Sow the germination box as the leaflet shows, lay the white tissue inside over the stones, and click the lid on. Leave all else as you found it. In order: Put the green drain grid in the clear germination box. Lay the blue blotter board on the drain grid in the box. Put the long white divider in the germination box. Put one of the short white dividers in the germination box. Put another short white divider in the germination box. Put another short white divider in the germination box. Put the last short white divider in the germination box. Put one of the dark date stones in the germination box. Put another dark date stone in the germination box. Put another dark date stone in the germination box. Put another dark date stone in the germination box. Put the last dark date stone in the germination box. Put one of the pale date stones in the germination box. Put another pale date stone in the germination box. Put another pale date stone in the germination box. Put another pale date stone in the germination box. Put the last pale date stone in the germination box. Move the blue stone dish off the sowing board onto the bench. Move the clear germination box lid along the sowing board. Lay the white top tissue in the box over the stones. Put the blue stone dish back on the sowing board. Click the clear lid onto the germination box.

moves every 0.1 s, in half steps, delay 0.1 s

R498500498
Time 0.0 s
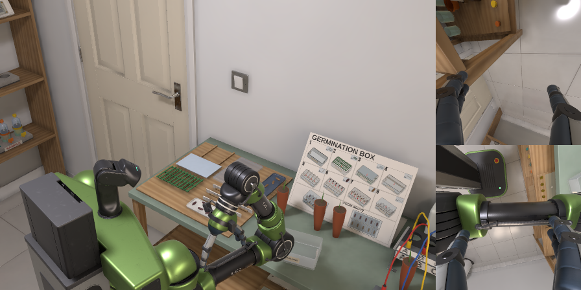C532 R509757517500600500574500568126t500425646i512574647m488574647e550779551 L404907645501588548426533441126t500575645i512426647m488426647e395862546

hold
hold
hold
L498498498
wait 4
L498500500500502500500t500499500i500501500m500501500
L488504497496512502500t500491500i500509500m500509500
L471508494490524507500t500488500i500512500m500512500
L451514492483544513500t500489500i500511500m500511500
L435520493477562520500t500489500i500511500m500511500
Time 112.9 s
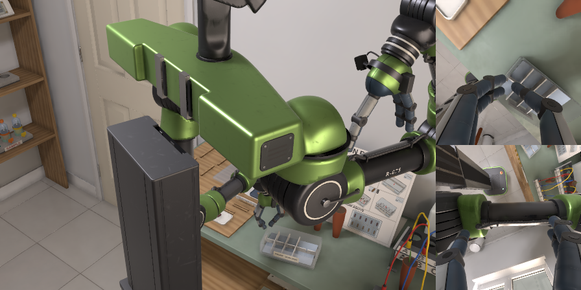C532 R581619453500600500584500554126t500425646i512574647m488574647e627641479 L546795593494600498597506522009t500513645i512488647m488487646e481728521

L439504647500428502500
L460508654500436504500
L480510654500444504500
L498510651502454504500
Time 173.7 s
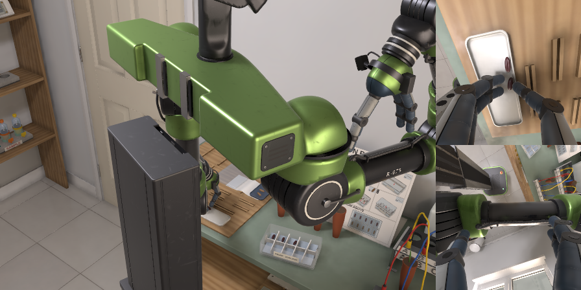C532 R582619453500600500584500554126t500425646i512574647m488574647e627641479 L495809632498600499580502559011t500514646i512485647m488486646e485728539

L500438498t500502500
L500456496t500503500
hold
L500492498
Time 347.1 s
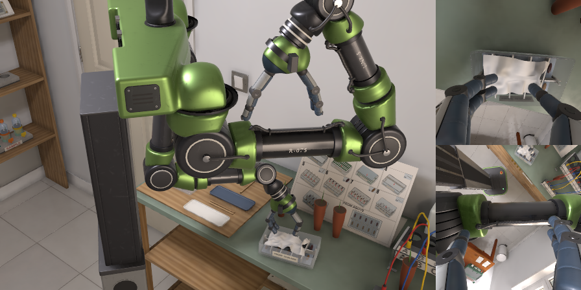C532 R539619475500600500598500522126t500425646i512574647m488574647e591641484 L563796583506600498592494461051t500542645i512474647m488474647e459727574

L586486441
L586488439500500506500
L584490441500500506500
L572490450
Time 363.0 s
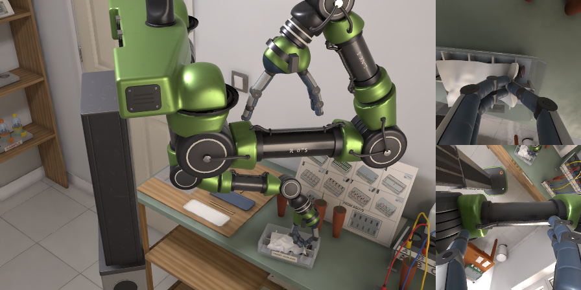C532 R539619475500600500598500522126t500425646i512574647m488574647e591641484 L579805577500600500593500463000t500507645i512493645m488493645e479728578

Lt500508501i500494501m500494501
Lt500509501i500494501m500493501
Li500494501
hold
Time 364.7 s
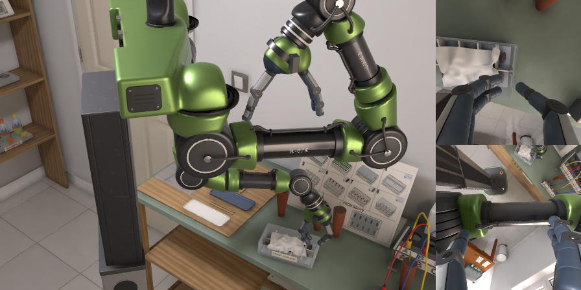C532 R539619475500600500598500522126t500425646i512574647m488574647e591641484 L587795569500600500593500463021t500520645i512482647m488482647e484728577

hold
L487502507502500502500t500508500i500490500m500491500
L475506514502500506500t500509500m500490500
L465510521503500508500
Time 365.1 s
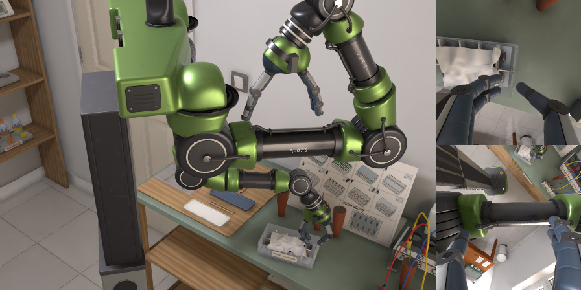C532 R539619475500600500598500522126t500425646i512574647m488574647e591641484 L585796570499600501593501462032t500526645i512476647m488477647e483728577

L463510521503500510500
L462510523505500510500
L462510521505500510500
L462512521505500510500
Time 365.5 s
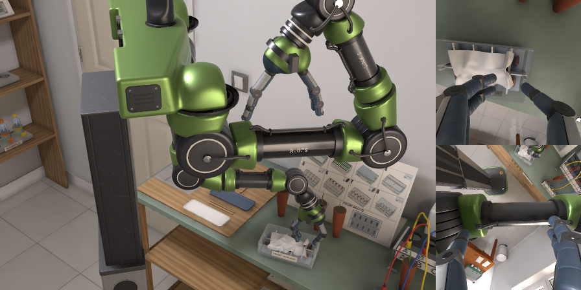C532 R539619475500600500598500522126t500425646i512574647m488574647e591641484 L580797573494600503593506463040t500529645i512472647m488472647e481728577

L463514521505500510500
L473518516
L485522509
L492522503500500502500
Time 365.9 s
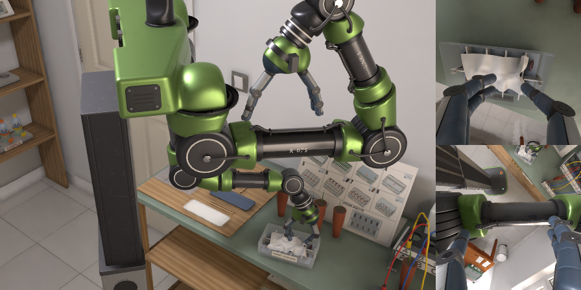C532 R539619475500600500598500522126t500425646i512574647m488574647e591641484 L574800577489599505592512463040t500529645i512472647m488472647e479728578

L496520500
L498516500
L498514500
L498512500
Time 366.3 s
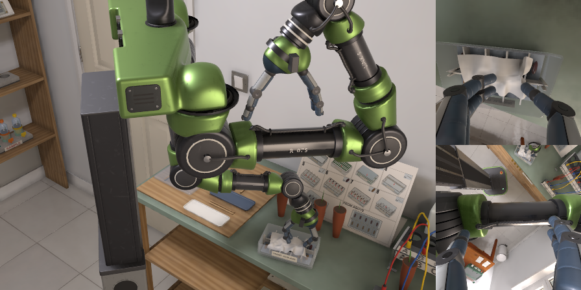C532 R539619475500600500598500522126t500425646i512574647m488574647e591641484 L574804577489599505592512463040t500529645i512472647m488472647e479728578

L498512500
hold
hold
hold
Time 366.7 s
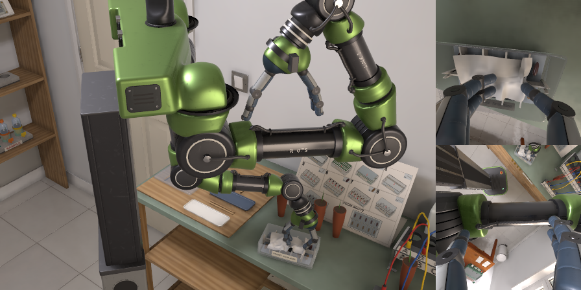C532 R539619475500600500598500522126t500425646i512574647m488574647e591641484 L574805577489599505592512463040t500529645i512472647m488472647e480728578

hold
L502500498
L504500498t500500501
L508500495
L508500495
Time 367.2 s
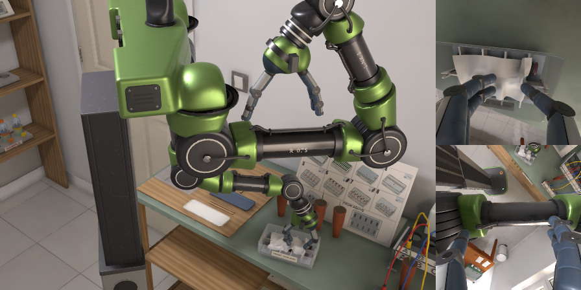C532 R539619475500600500598500522126t500425646i512574647m488574647e591641484 L575805577489599505592512463040t500529645i512472647m488472647e480728578

L508500495
L508500497
L506500498t500503500
hold
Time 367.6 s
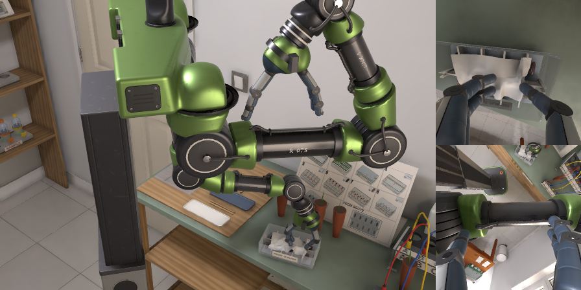C532 R539619475500600500598500522126t500425646i512574647m488574647e591641484 L576805576489599505592512463037t500527645i512472647m488472647e482728578

Lt500504501
Lt500504501
Lt500504501
hold
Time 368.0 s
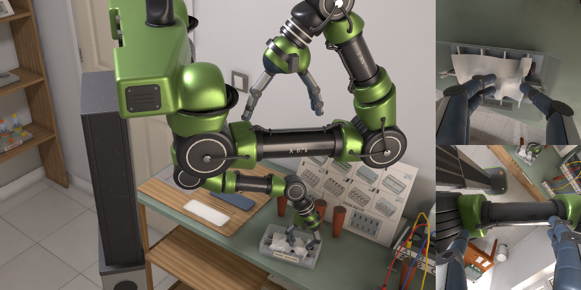C532 R539619475500600500598500522126t500425646i512574647m488574647e591641484 L577805576489599505592512463038t500528645i512472647m488472647e482728578

Lt500504501
L500500500t500505500
L502498498
L506498498
L508498495
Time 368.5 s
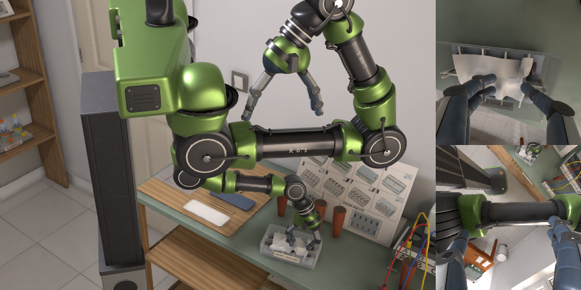C532 R539619475500600500598500522126t500425646i512574647m488574647e591641484 L577805576489599505592512463041t500530645i512472647m488472647e483728578

L508500495
L508500495t500501501
hold
Lt500501501
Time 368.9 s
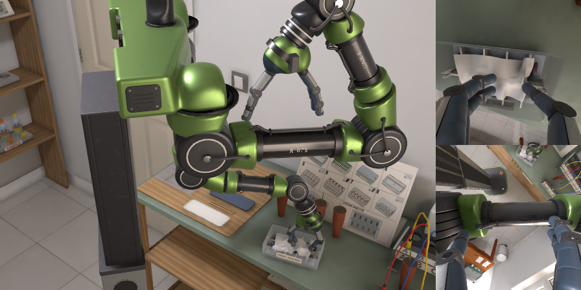C532 R539619475500600500598500522126t500425646i512574647m488574647e591641484 L578805575489599505592512463041t500531645i512472647m488472647e484728578

hold
Lt500501500
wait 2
L498484500
L498470500
L502454494500500498500t500500501
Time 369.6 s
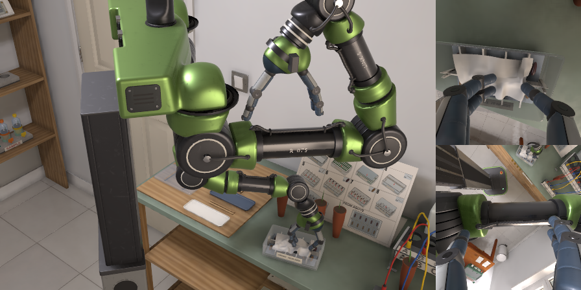C532 R539619475500600500598500522126t500425646i512574647m488574647e591641484 L579805575489599505592512463041t500530646i512472647m488472647e484728578

L507448485498500496500t500499500
L516452469495502490500
L525462456495502486500
L528474450493500485500
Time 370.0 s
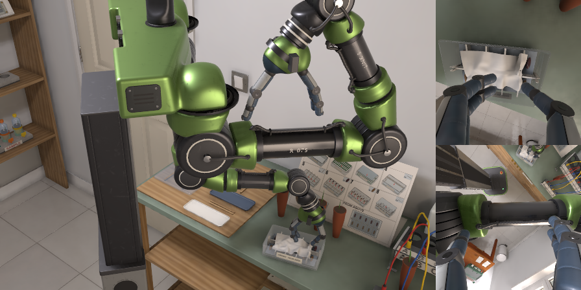C532 R539619475500600500598500522126t500425646i512574647m488574647e591641484 L580797573491600504592510463040t500530646i512472647m488472647e483728577

L527480456495500484500
L518486471
L507492485498500494500
hold
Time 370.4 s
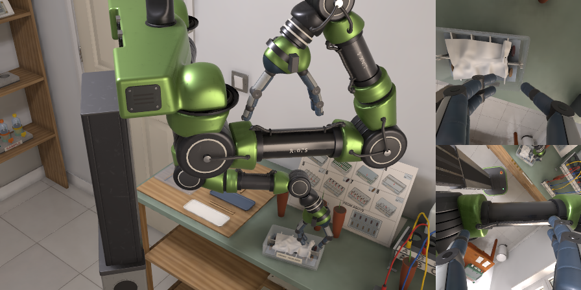C532 R539619475500600500598500522126t500425646i512574647m488574647e591641484 L585793565499600501592501462040t500529646i512472647m488472647e483728577

hold
hold
L493502509t500504500i500496500m500496500
L487504517500500502500t500512500i500487500m500488500
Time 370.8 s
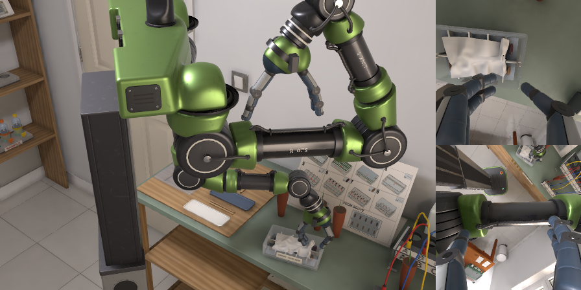C532 R539619475500600500598500522126t500425646i512574647m488574647e591641484 L585793565500600500593500462040t500529646i512472647m488472647e483728577

L482506525t500515500i500484500m500484500
L480506528502500504500
L480506528
L480506528502500504500
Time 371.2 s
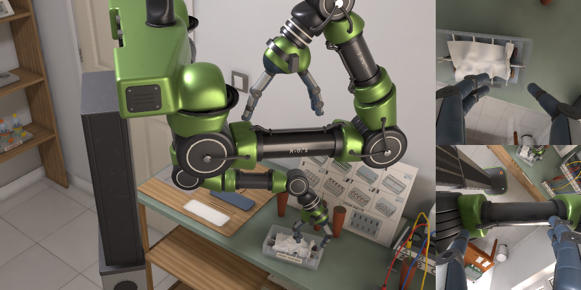C532 R539619475500600500598500522126t500425646i512574647m488574647e591641484 L583794569499600501593502462069t500543646i512458647m488458647e481728577

L480508528m500499500
L480508530500500504500
L480508530
L480506528502500504500
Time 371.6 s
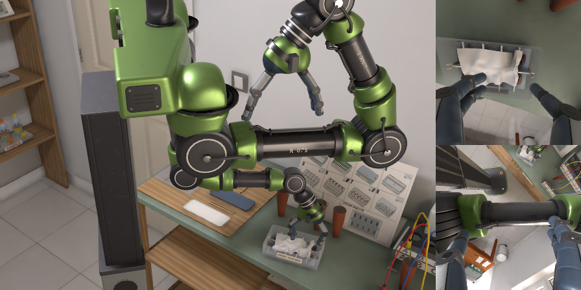C532 R539619475500600500598500522126t500425646i512574647m488574647e591641484 L580796573497600501592504462071t500545646i512456647m488456647e479728578

L480506528
L480506528502500504500
L480506528
L480506528502500504500
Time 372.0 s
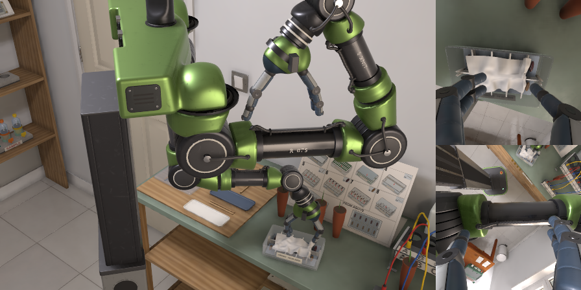C532 R539619475500600500598500522126t500425646i512574647m488574647e591641484 L577797578495600502592506462071t500545646i512456647m488456647e477728578

L480508528
L480508528502500504500
L482514525
L486518521
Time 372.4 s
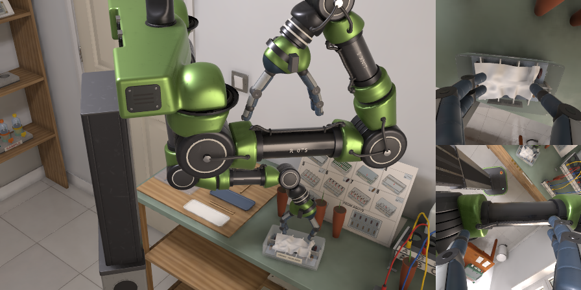C532 R539619475500600500598500522126t500425646i512574647m488574647e591641484 L574798582493600503592508462071t500545646i512456647m488456647e476728578

L489524515
L492524507
L496524502
L500522500
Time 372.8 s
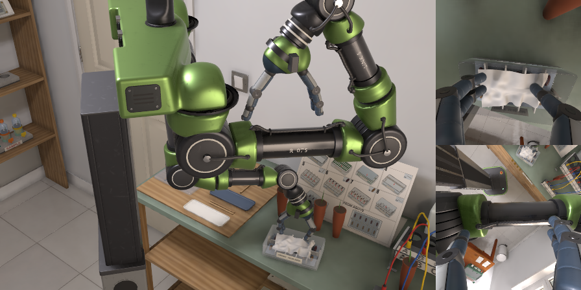C532 R539619475500600500598500522126t500425646i512574647m488574647e591641484 L572802585492600503592508462071t500545646i512456647m488456647e476728578

L504518498
L508512497
L510506495
L510502495
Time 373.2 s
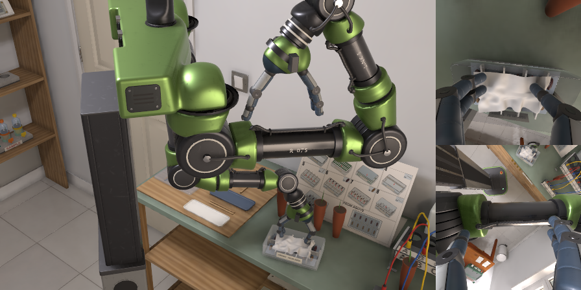C532 R539619475500600500598500522126t500425646i512574647m488574647e591641484 L573805585492600503592508462071t500545646i512456647m488456647e477728578

L510500493
L512498493
L512496495
L512494495
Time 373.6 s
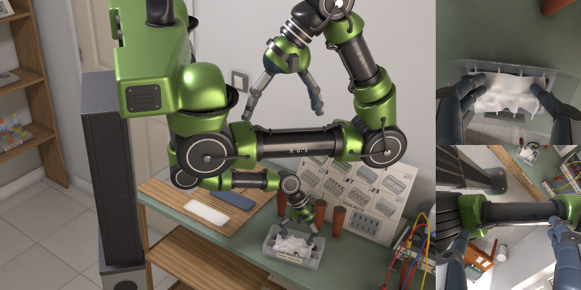C532 R539619475500600500598500522126t500425646i512574647m488574647e591641484 L575806584492600503592508462071t500545646i512456647m488456647e479728578

L510494495
L510494495
L510496495
L510498495
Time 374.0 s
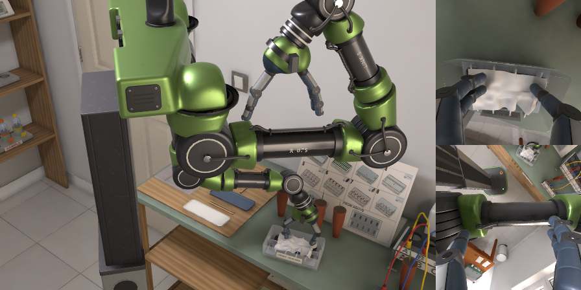C532 R539619475500600500598500522126t500425646i512574647m488574647e591641484 L577805583492600503592508462071t500545646i512456647m488456647e481728578

L508498495
hold
hold
hold
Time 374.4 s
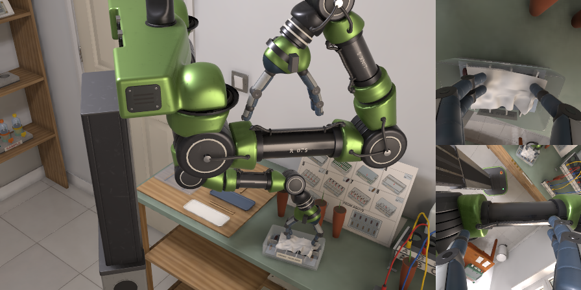C532 R539619475500600500598500522126t500425646i512574647m488574647e591641484 L579805582492600503592508462071t500545646i512456647m488456647e483728578

hold
L498484500
L496468498
L491452491500500498500
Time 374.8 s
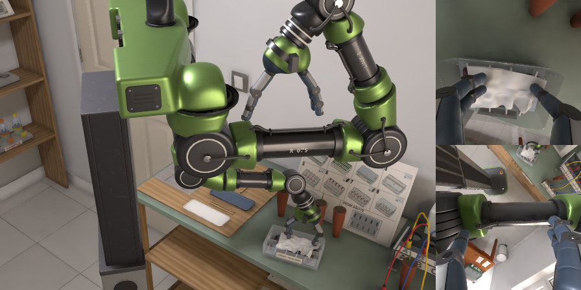C532 R539619475500600500598500522126t500425646i512574647m488574647e591641484 L579804582492600503592508462071t500545646i512456647m488456647e483728578

L484448479498500496500
L475452462497500492500
L468462448495500490500
L466470446495500490500
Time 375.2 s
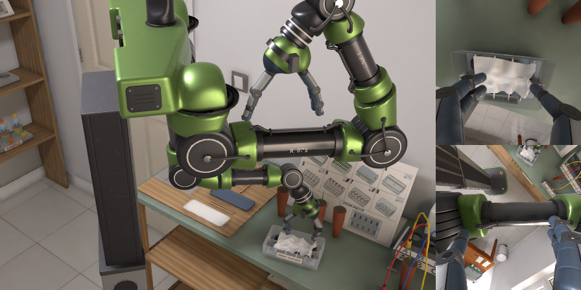C532 R539619475500600500598500522126t500425646i512574647m488574647e591641484 L576796578495600502592505462071t500545646i512456647m488456647e478728578

L470476452495500490500
L479484467
hold
hold
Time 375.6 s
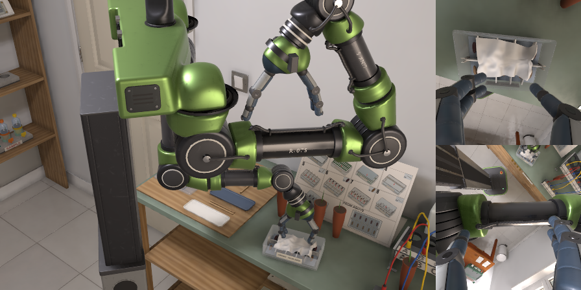C532 R539619475500600500598500522126t500425646i512574647m488574647e591641484 L572792571500600500593500462071t500545646i512456647m488456647e469728577

hold
hold
hold
L495506514502500496500
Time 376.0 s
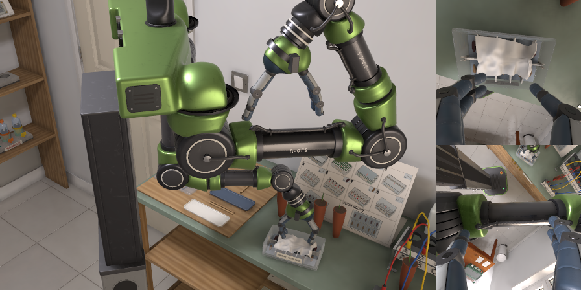C532 R539619475500600500598500522126t500425646i512574647m488574647e591641484 L572792571500600500593500462071t500545646i512456647m488456647e469728577

L494516529503500490500
L491528545505500484500
L492536551506500479500
L494540547507502481500
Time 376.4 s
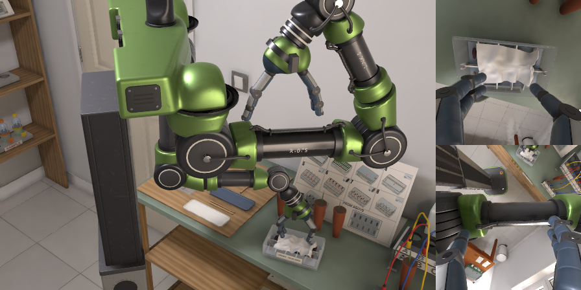C532 R539619475500600500598500522126t500425646i512574647m488574647e591641484 L572795575506600502592495462071t500545646i512456647m488456647e467728577

L495542535
L497538518
L499532508502500496500
L500524502
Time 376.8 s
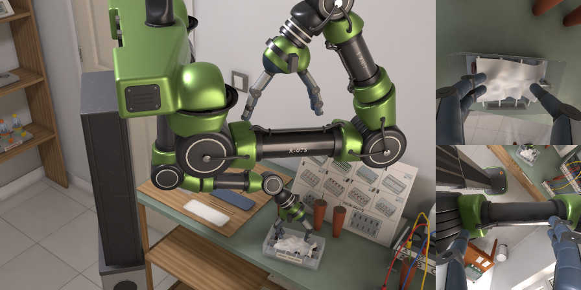C532 R539619475500600500598500522126t500425646i512574647m488574647e591641484 L571802581512599504592490461071t500545646i512456647m488456647e465728576

L498516500
L498510500500500500500
hold
hold
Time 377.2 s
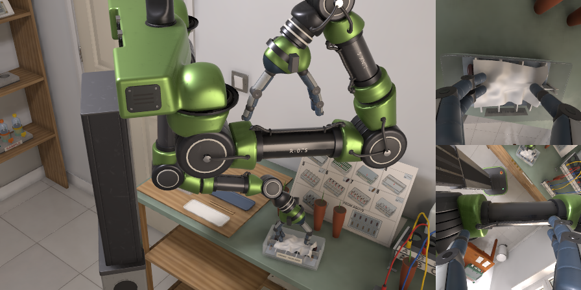C532 R539619475500600500598500522126t500425646i512574647m488574647e591641484 L571804581513599504592490461071t500545646i512456647m488456647e465728576

hold
hold
L496500500
L492500501
L490500501
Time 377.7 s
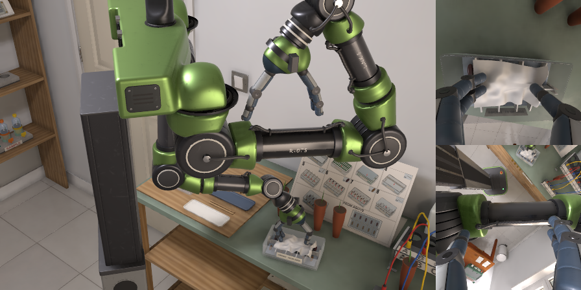C532 R539619475500600500598500522126t500425646i512574647m488574647e591641484 L571804581513599504592490461071t500545646i512456647m488456647e465728576

L488500503
L488500503
L488500503
L490500503
